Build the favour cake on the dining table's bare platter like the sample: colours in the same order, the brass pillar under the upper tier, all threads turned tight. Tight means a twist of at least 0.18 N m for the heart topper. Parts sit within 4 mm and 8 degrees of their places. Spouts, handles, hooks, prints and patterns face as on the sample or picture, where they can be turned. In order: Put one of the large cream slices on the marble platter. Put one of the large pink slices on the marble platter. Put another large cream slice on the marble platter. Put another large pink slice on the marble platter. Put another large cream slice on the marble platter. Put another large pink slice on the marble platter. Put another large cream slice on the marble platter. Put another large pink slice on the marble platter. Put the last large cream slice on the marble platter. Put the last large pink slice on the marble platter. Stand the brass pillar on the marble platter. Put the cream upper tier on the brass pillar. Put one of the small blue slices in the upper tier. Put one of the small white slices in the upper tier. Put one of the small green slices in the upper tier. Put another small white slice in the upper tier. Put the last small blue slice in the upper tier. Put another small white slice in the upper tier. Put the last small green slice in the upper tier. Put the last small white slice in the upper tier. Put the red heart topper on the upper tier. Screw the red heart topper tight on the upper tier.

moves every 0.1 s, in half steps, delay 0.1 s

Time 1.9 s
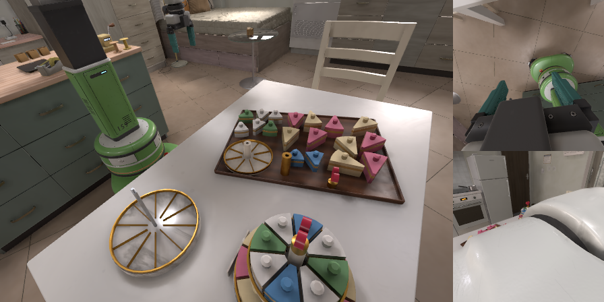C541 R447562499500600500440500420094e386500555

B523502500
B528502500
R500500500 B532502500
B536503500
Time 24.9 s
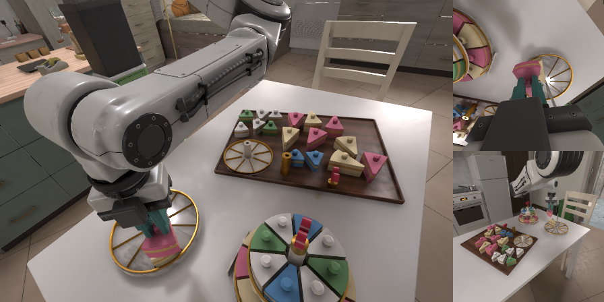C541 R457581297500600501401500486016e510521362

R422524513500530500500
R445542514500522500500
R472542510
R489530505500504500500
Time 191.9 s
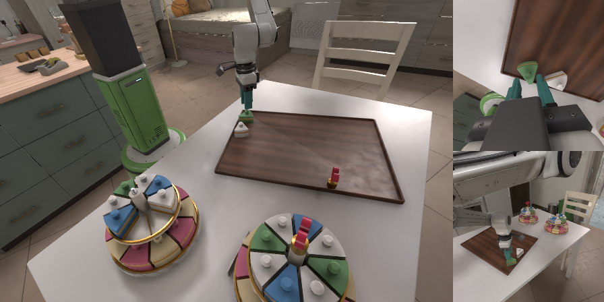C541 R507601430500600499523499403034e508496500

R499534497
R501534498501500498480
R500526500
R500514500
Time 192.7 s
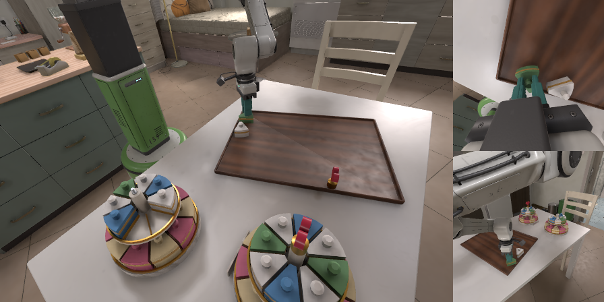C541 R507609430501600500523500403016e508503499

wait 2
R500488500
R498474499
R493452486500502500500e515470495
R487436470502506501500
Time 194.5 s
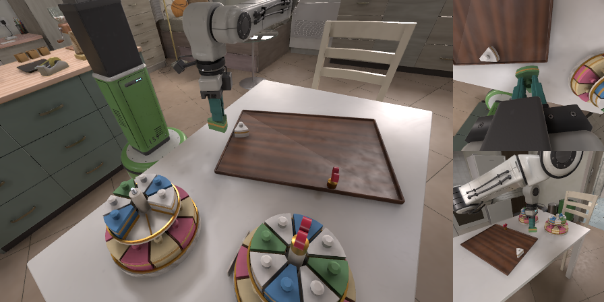C541 R483578376500600501483501402016e539517437

R453470400500522500500e489498356
R453468400500522500500e483492366
R453468400497522501500e474486375
R453468400497522501500e469480384
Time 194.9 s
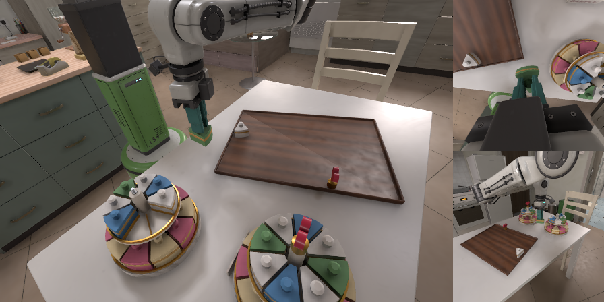C541 R473571355500600501467501406016e538517406

R455468398500522500500e465478390
R455468398500522500500e458474396
R453472400499522502500e453474404
R453478400497522501500e450474412
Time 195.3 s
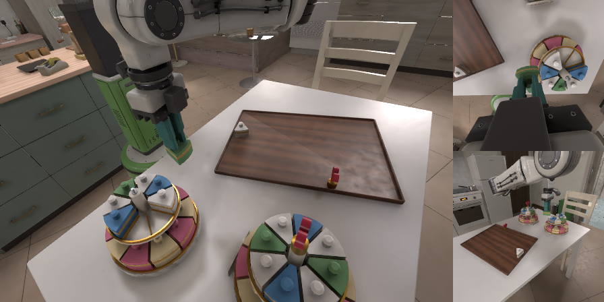C541 R463565334500600501452501412016e530512382

R455494401498522499500e445484420
R458516408498520499500e443496431
R472546436497512501500e459514461
R488566471497506501500e478528490
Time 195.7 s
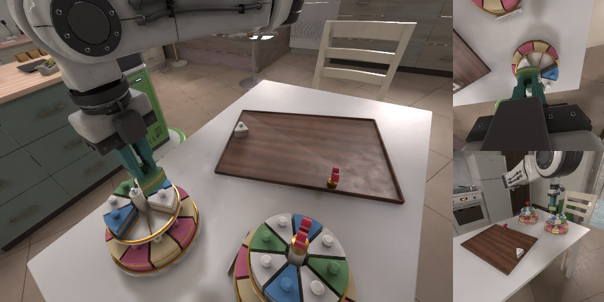C541 R453563313500600501439501421016e518509364

R500560493
R500540500
R502520501
hold
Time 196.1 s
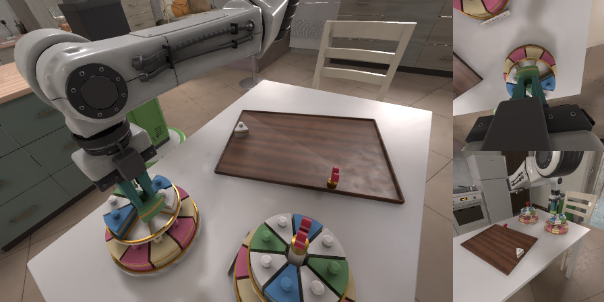C541 R452575309500600500436500423016e514514363

hold
hold
R501508503
R501520503
R501532503500498500500
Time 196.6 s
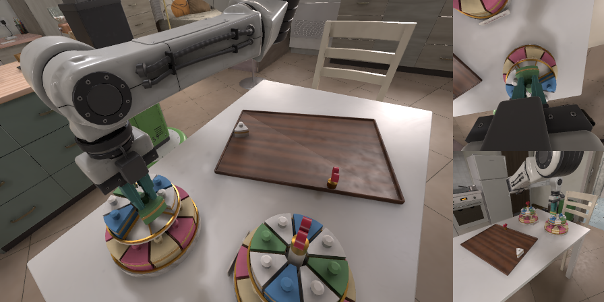C541 R452577309500600500437500423016e514515364

R502536501
R502532501
R500524500
R500516500
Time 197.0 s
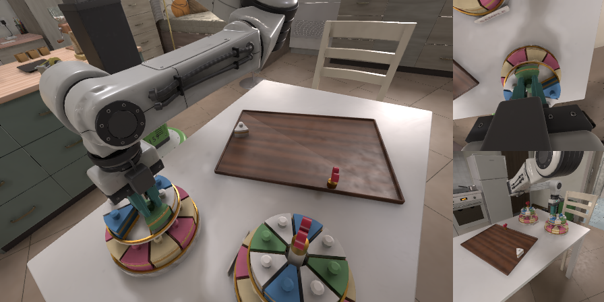C541 R452584309500600500437500422016e513519365

R499508502500500500510
hold
R500500500
hold
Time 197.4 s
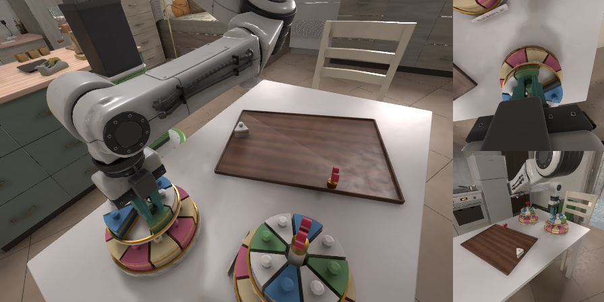C541 R452586309500600500437500422016e513520365

hold
hold
hold
hold
R500488500e502488494
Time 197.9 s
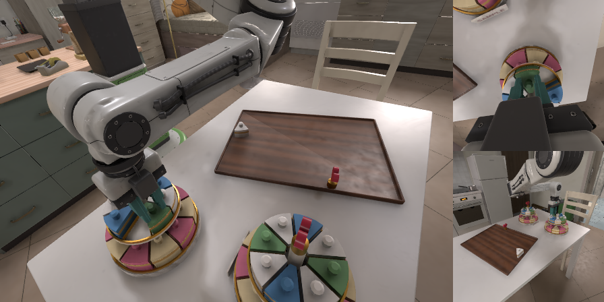C541 R452586309500600500437500422026e513520365

R499474502
R501452506
R506438513500504500500
R520444542500512500500e535472523
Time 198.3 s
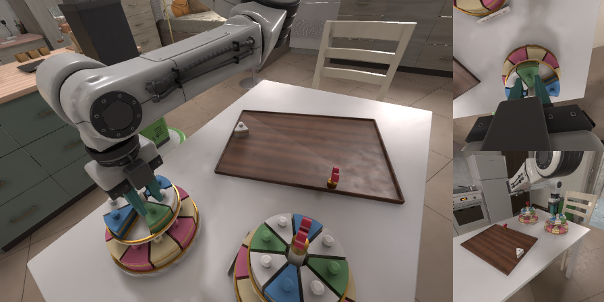C541 R453577311500600499436500423026e516515365

R533464567500516500500
R526482551502512501500e531506540
R508494520e502526518
Re489538509
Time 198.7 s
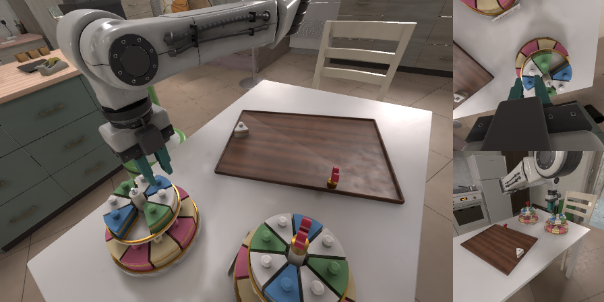C541 R457572320499600500430500428026e522516372

R508504520501504498508
R527512556499514497500e530510549
R542518585500522500500e549502575
R547522596500524500500e552502592
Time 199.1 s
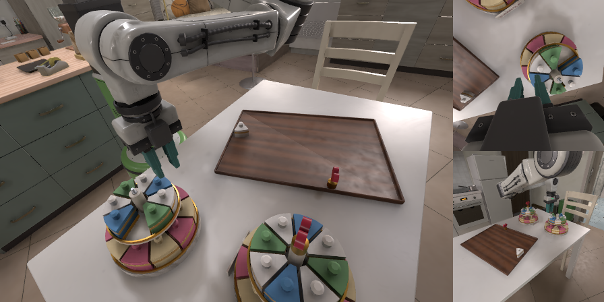C541 R461573328500600500426500433026e524519377

R544526596500524500500e547502596
R544526596500524500500e542498600
R545526595502524501500
R545526595503524499500
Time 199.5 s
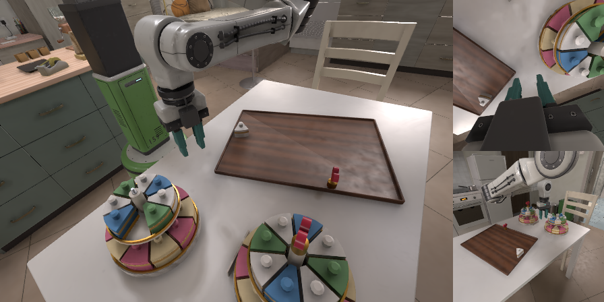C541 R471579348500600499415500447034e534519398

R546528597503524499500
R547526596500524500500e518486622
R545526595500524500500
R545526595500524500500
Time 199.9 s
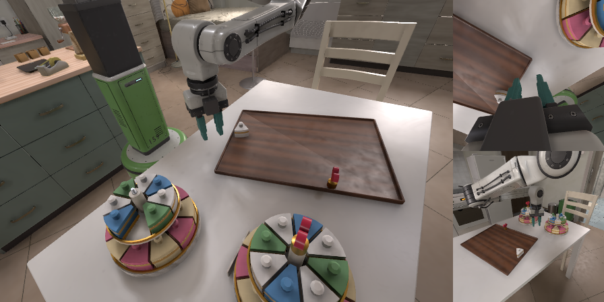C541 R482585371500600499406500466034e540516429

R544526596500524500500
R544526596503524499500
R545528595503524499500e492438600
R545530595500524500500e483436599
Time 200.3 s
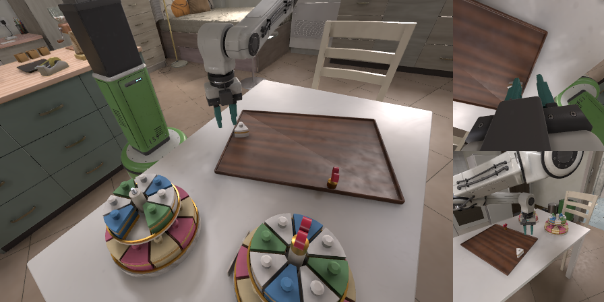C541 R490591389500600500402500481034e540509448

R544530589500522500500e467460605
R537530575500520500500e459482595
R527528556500516500500e459498576
R516524534e471508548
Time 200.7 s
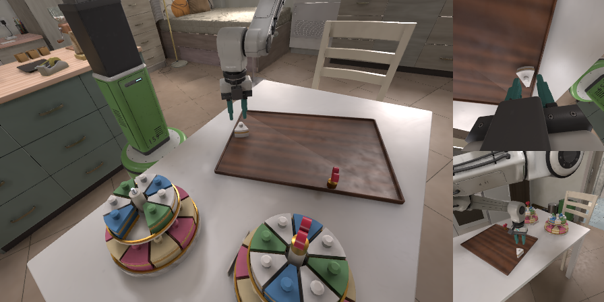C541 R499598407500600500400500498034e532500473

R508518517500504500500e481514521
Re494506506
hold
hold
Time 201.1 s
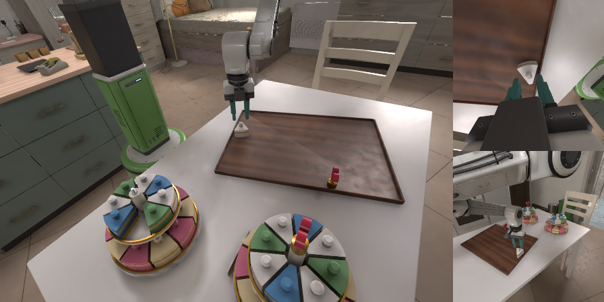C541 R500600410500600500400500500034e530501476

R498512499
R499528497
R501536498
R500534500500500500480
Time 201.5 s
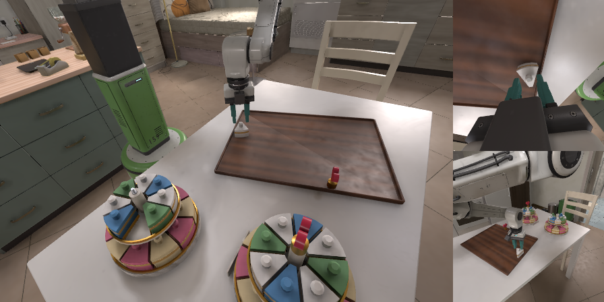C541 R500604409500600500400500499034e530503475

R500524500
R498512499
R500504500
hold
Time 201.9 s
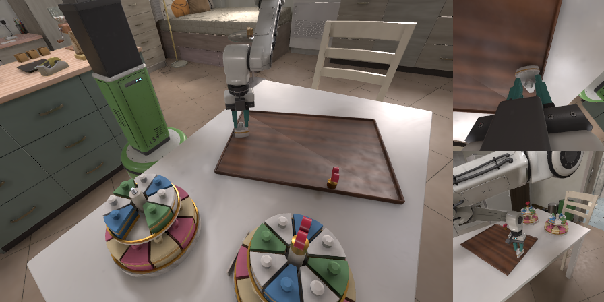C541 R500609409500600500400500499020e529507475

hold
R500500500500500500495
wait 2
R499488497
R496476492
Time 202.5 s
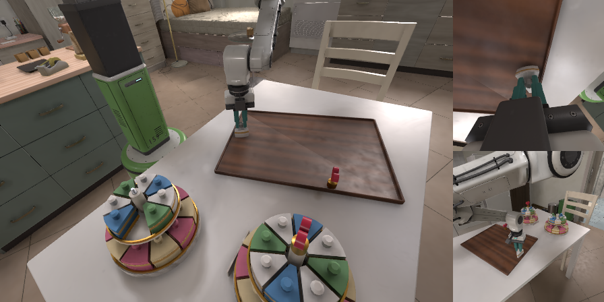C541 R500609409500600500400500499016e529507475

R485460476
R475448457500498500500
R465444434
R457446419500498500500
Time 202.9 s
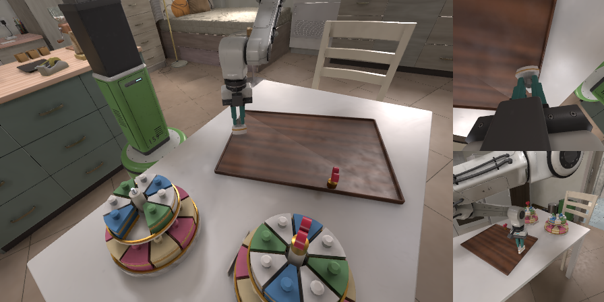C541 R498601404500600500400500499016e531506471

R451452410
R448456408500498500500
R449458407
R449460407500498500500
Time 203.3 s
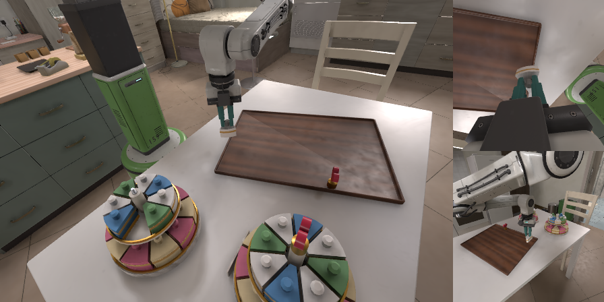C541 R488590386500600500400500498016e537515451

R449460407500496500500
R449460407
R449460407e487514367
R449460407498498499500e480504370
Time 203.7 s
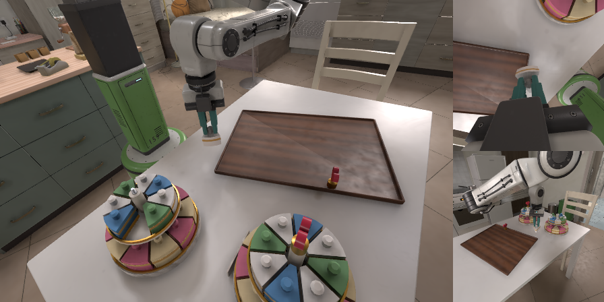C541 R476581364500600500400500495016e536524416

R449460407e473500374
R449460407500498500500e466496381
R449460407500498500500e467468380
R449460407e469448386
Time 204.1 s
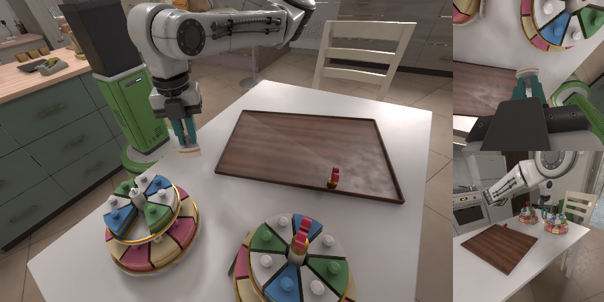C541 R466573346500600501400500494016e532524396

R449460407497498501500e463450396
R451460408497496501500
R449464407
R449472407500498500500
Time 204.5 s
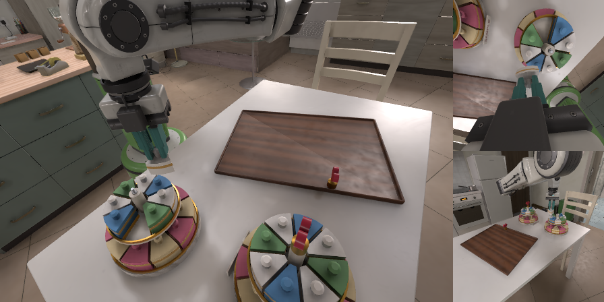C541 R455565326500600500400500492016e523514373

R451494408500498500500
R455520415e441494444
R472552448497498501500e461512472
R490568479
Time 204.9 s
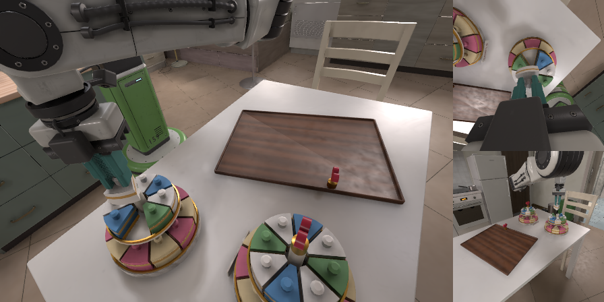C541 R445563307500600501400500491016e510511357

R499562497
R502538501
R502518501
R502506501
